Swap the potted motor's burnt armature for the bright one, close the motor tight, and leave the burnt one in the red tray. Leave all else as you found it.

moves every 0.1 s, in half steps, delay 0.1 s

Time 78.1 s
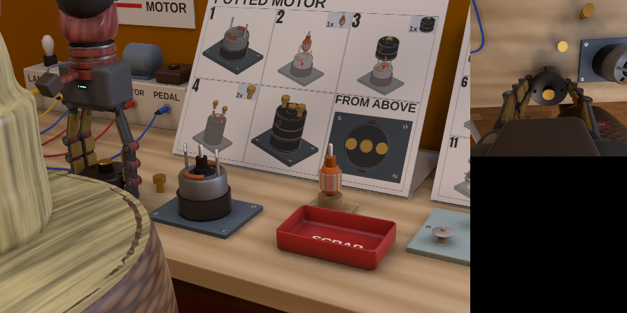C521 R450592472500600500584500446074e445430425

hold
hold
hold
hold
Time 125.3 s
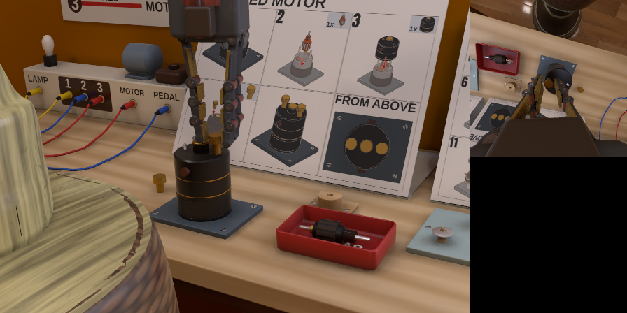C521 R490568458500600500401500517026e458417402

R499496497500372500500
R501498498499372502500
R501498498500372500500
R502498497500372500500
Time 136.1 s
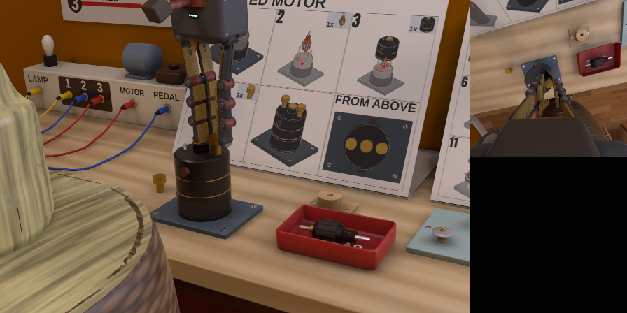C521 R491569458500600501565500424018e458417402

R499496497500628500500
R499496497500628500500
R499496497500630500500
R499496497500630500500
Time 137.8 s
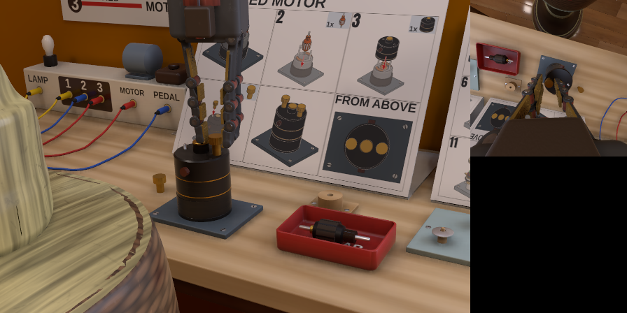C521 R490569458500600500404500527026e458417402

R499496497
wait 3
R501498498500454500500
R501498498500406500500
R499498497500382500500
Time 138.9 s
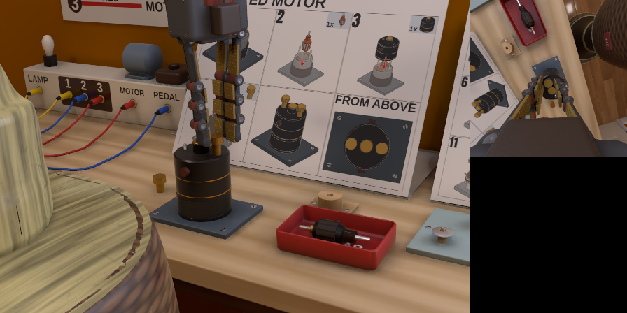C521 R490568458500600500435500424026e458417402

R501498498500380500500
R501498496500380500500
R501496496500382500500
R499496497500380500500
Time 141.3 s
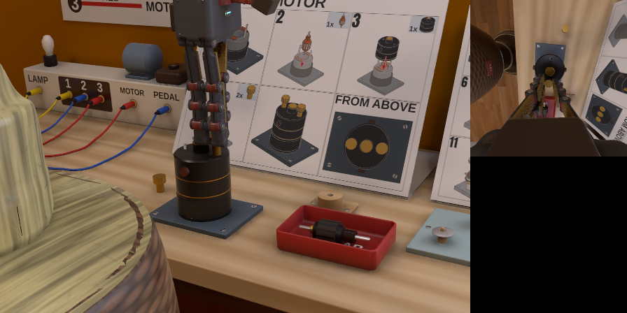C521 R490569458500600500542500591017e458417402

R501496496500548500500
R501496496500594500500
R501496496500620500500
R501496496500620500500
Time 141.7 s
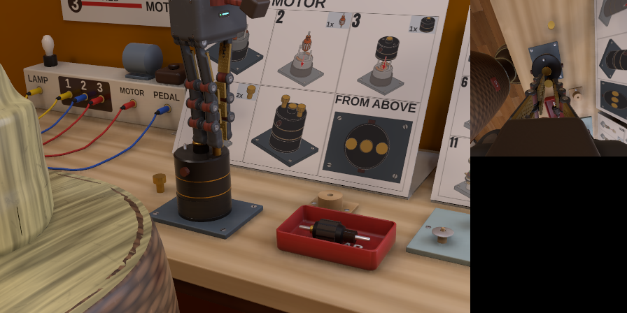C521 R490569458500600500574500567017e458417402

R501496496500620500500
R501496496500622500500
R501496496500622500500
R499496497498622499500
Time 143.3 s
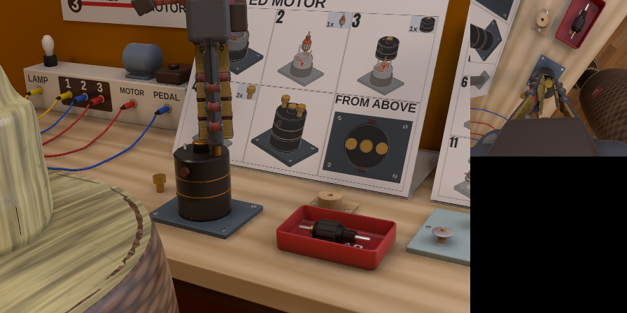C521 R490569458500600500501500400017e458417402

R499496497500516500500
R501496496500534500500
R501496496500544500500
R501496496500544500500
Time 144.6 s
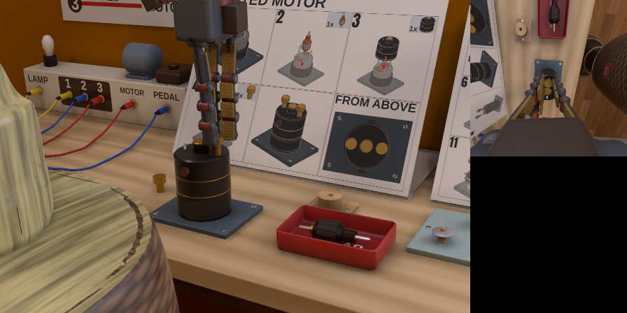C521 R490569458500600500457500410018e458417402

hold
R501496498
hold
hold
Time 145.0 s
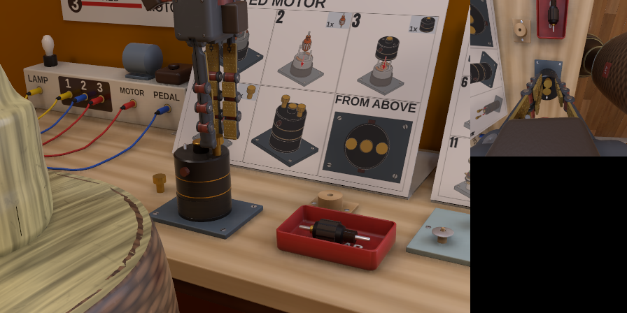C521 R490568458500600500457500410029e458417402

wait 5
R499496497
hold
hold
R501498496
hold
R499486497500492500512
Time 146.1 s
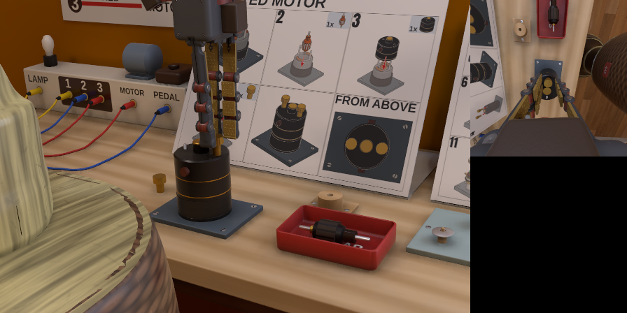C521 R490568458500600500457500410029e458417402

R498466499502478501500
R485460514502452501500
R464470538500420500500
R444484563500398500500
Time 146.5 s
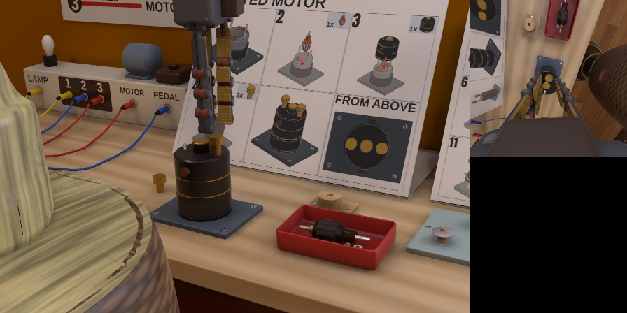C521 R487563461500600500487500401032e455415400

R432494577500390500500
R432502574500388500500
R435510567499388502500
R447522556501388503500
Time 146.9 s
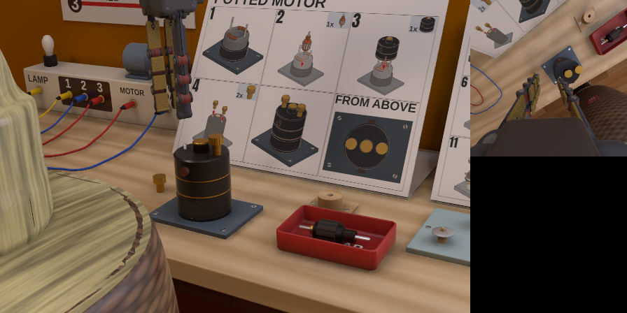C521 R473563476501600499560499420041e451417408

R459540545502388504500
R473560528502388504500
R484578516502392501500
R492578504502404501500
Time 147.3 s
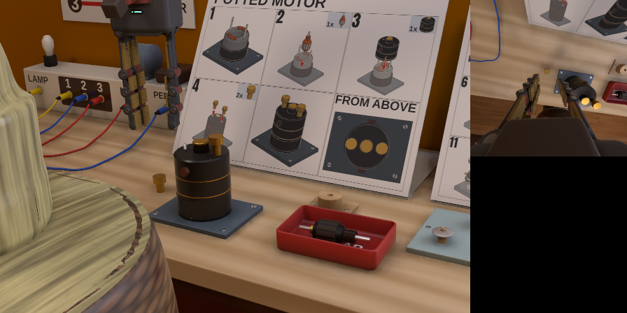C521 R467574484500600499599500485041e451424420

R498566499502424501500
R502542497502452501500
R501518496503478499500
hold
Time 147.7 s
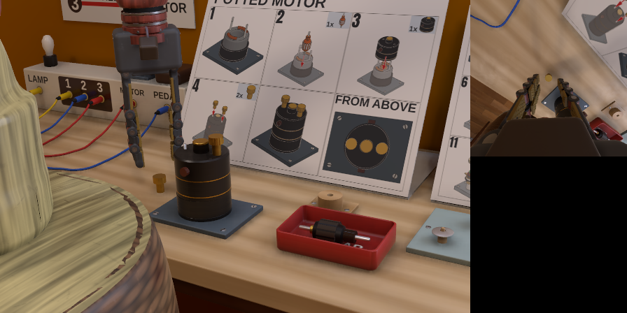C521 R467585484500600499598500522041e453428426

hold
hold
hold
hold
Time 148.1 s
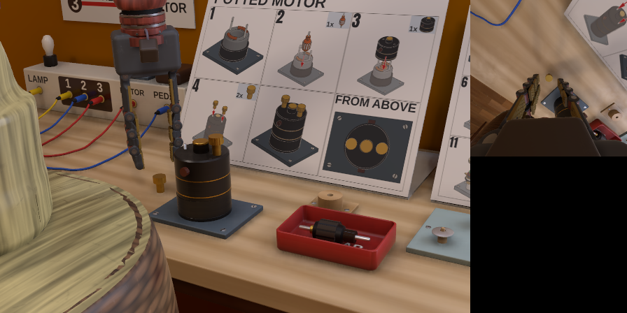C521 R466585484501600500597499523041e453429426

hold
R503496499
hold
hold
R499498497
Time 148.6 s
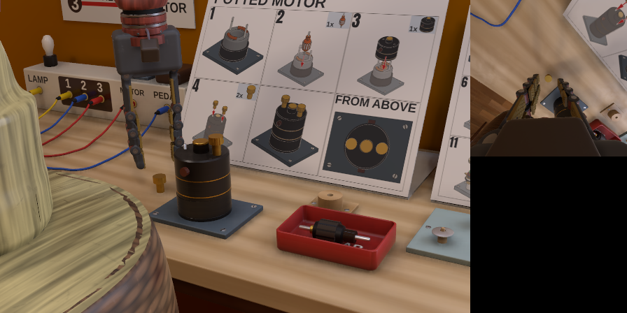C521 R467585484501600500597499523041e453429426

hold
R499500497500500500488
R501508496
R501518496499500502500
R501524496
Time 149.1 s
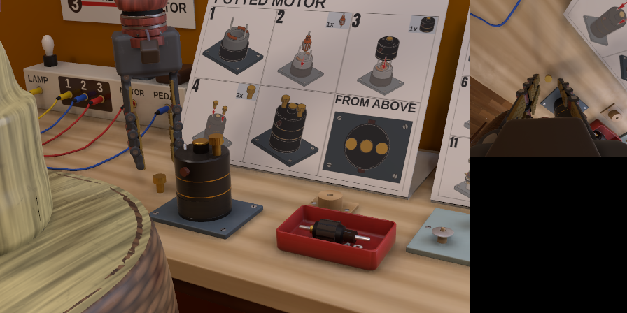C521 R467585484501600500597499523041e453429427

R501524498
R501524498
R499522497
R499512497
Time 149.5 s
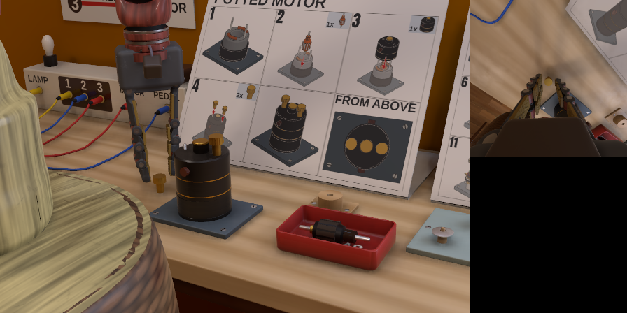C521 R467591484500600499597500523029e454433431

hold
hold
R501496496502500501482
hold
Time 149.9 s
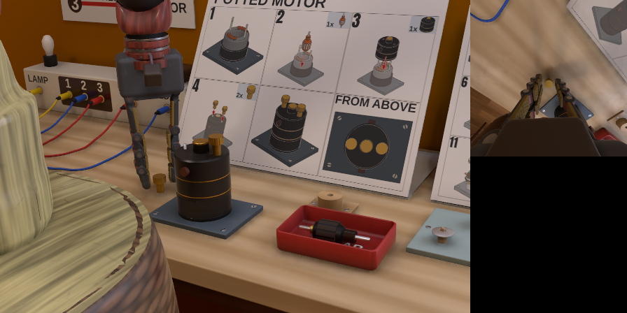C521 R467593484500600500597500523029e454434432

hold
hold
hold
hold
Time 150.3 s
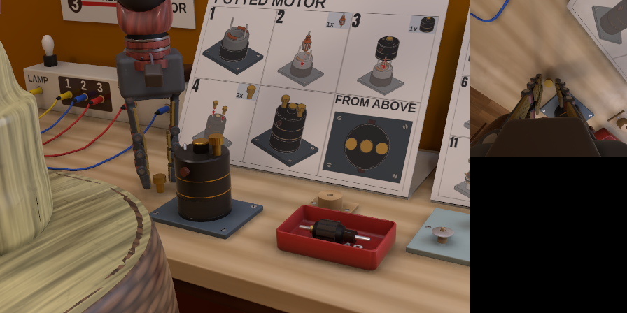C521 R467593484499600500597501523026e454434432

hold
hold
R501498498500500500493
hold
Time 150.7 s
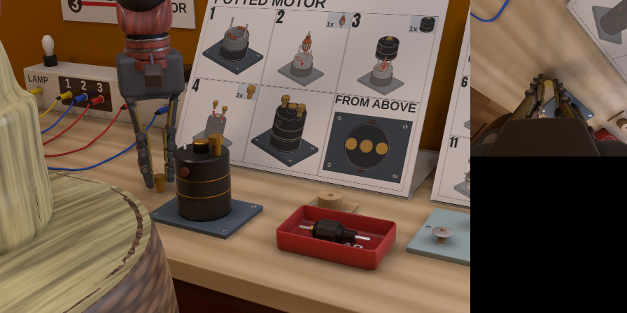C521 R467593484499600500597501523018e454434432

hold
hold
R499476497501476498500
R499452497501450498500
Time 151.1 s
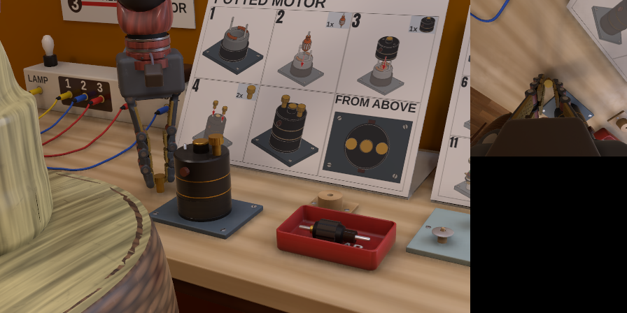C521 R467592484500600500596500528018e454433431

R501420498500420500500
R501406496499400502500
R502396497499388502500
R506400492500384500500
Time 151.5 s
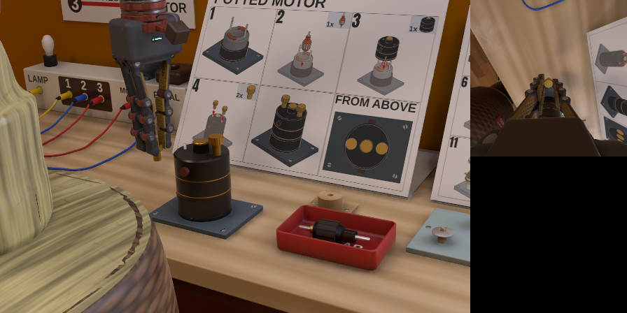C521 R467575484500600500560500580018e451424420

R514416480500384500500
R522434464499386502500
R534458443497386501500
R546476430500386500500
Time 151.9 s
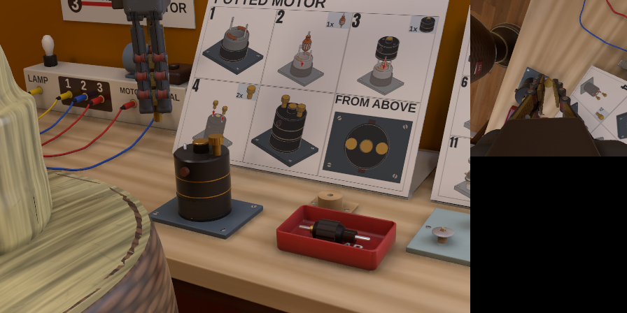C521 R470562479499600500494500600018e450418410

R547494425500392500500
R541504434500402500500
R527518458498422499500
R511528481498442499500
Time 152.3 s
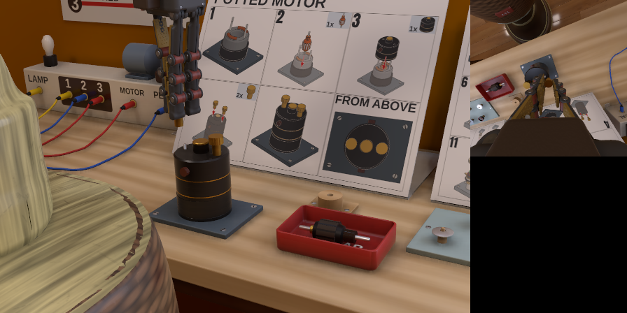C521 R479562465499600501426499567018e452415401

R502522494498468499500
hold
hold
hold
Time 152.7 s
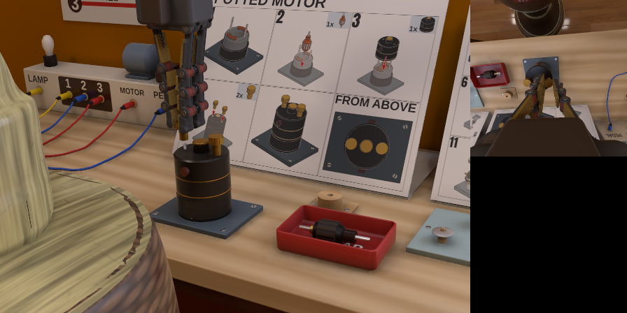C521 R479565465500600500417500556018e453416403

hold
R501498498
hold
R501502498
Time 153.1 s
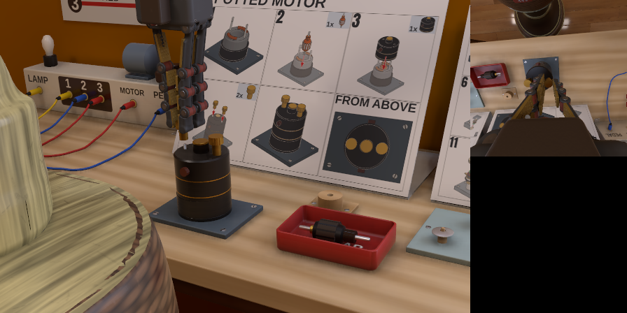C521 R479565465500600500417500556018e453416403

R501504498
R501506498
R501506498
R499508497
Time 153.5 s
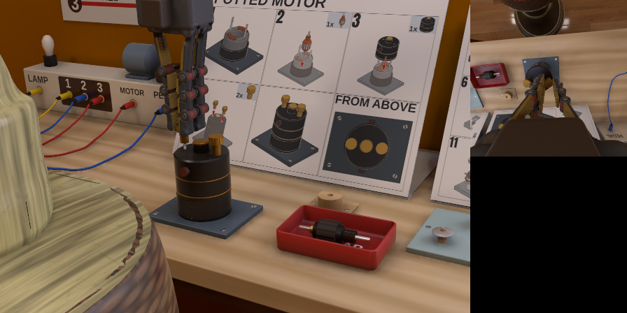C521 R479567465500600500417500556018e454417404

R499508497
R499508497
R499496497
hold
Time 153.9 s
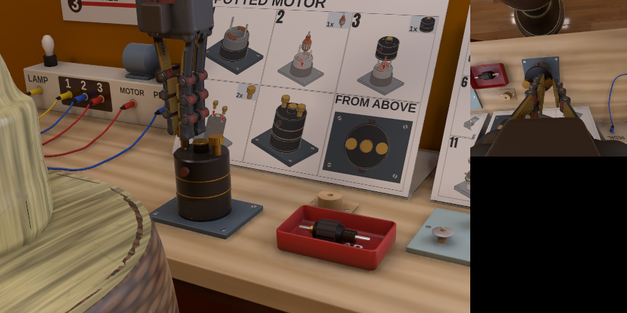C521 R479568465500600500417500556018e454417405

hold
hold
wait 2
R499498497502506501505
R501498496502518501500
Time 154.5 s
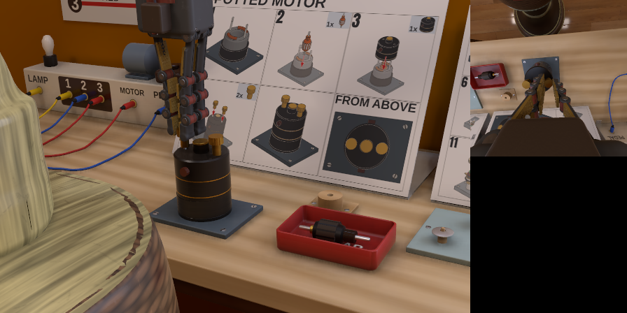C521 R479568465500600500417500556018e454417405

R501498496500558500500
R501498496500600500500
R501498496500624500500
R501498496500628500500
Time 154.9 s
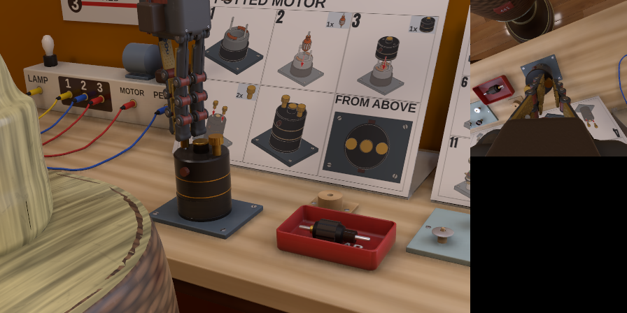C521 R479568465500600500453500588018e454417404

R499498497500628500500
R499498497500628500500
R499498497500628500500
R499498497500628500500
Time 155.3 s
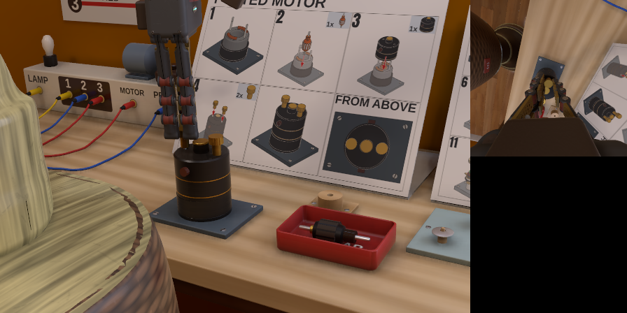C521 R479568465500600501539499592018e454417404

R499498497500630500500
R499498497500630500500
R499498497500630500500
R499498497500628500500
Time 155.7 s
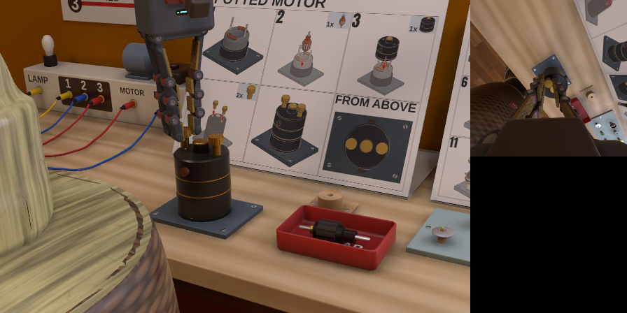C521 R479568465500600500596500526018e454417405

R499498497500628500500
R499498497500628500500
R499498497500630500500
R501498498500630500500
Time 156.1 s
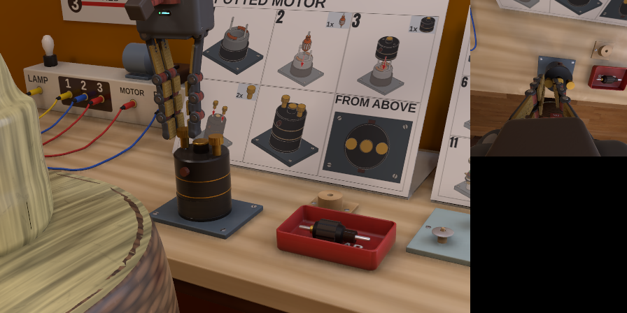C521 R479568465500600500581500441018e454417405

R501498498500628500500
R501498498500628500500
R501498498500628500500
R501498498500630500500
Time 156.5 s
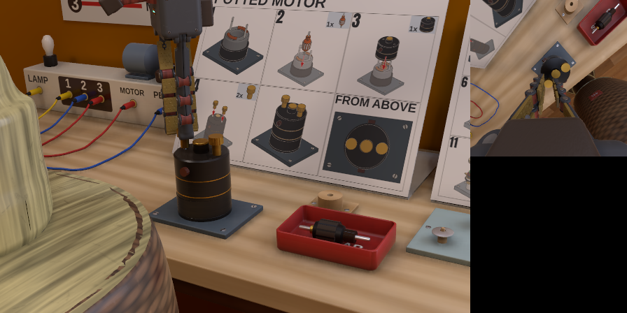C521 R479568465500600500505500400018e454417405

R501498498500630500500
R501498498498628499500
R501498498498628499500
R501498498500628500500
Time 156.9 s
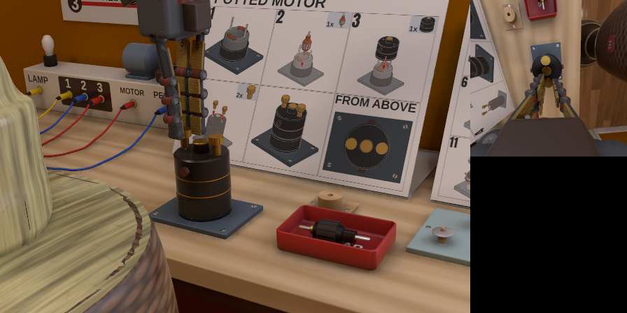C521 R479568465500600500433500426018e454417405

R501498498501630498500
R501498498501620498510
R502498497500574500508
R502498497500522500500
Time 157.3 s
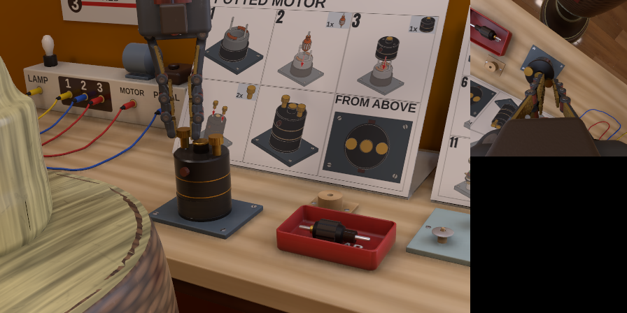C521 R479568465500600500401500513018e454417405

hold
hold
hold
hold
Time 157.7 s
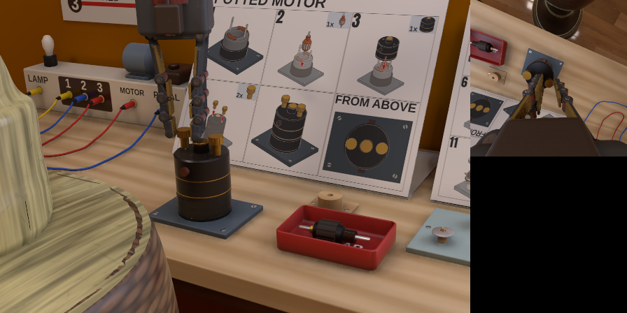C521 R480569465500600500401500514026e454417405

hold
R499496497
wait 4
R498498496
hold
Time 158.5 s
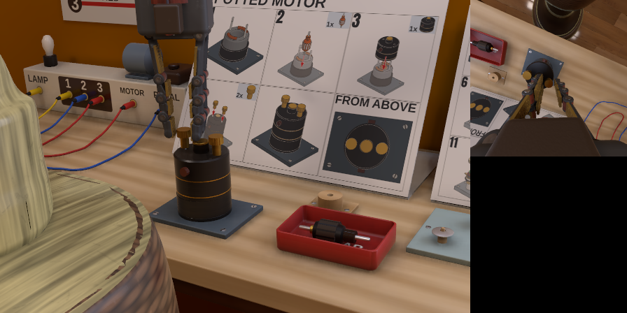C521 R479568465500600500401500514026e454417405

hold
R502496497
hold
hold
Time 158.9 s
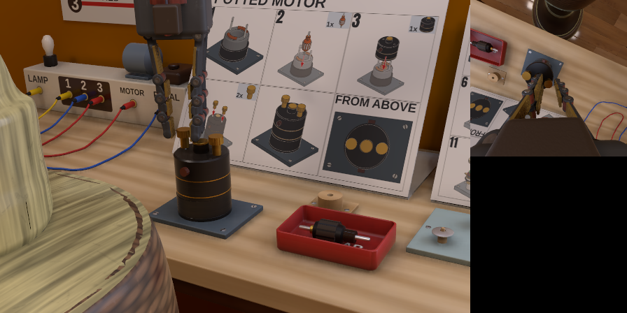C521 R479568465500600500401500514026e454417405

R499498497500450500500
R499498497500400500500
R499496497502372501500
R501496498502372501500
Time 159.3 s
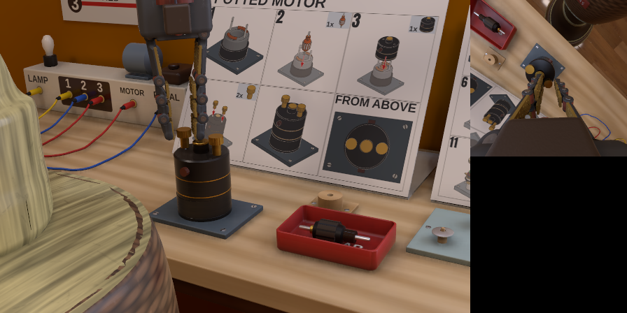C521 R479568465500600500408500461026e454417405

R502496497500372500500
R501498496500372500500
R499498497500372500500
R499496497500372500500
